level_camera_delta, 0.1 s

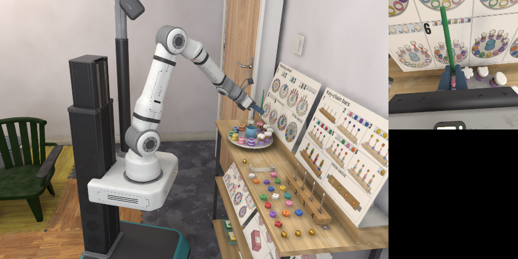R 335 516 1392, 82 57 10, 12 0 -99, 8. Base. Camera 655, 1 41 91, 100 -2 0

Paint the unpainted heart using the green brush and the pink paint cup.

R505500507500500500492 B500500500
